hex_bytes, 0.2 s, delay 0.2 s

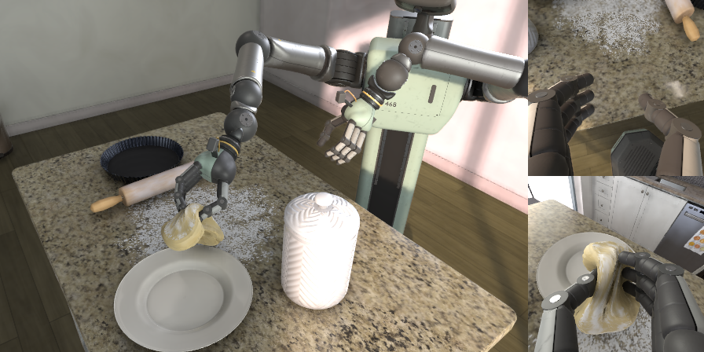R -141 544 696, -41 42 -81, -91 -24 33, 22, tips 0 -24 145, 23 12 145, 0 15 146, -23 15 147. L 178 546 964, -61 76 -22, -34 0 94, 58, tips 0 39 145, 23 -36 147, 0 -36 147, -23 -36 147. Camera 686, 1 55 84, 100 -2 0

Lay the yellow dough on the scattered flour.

6BF89865A7EC809867F368008008008008008008008008008008008008008018008008008008A1800800800800800800800800800800800800
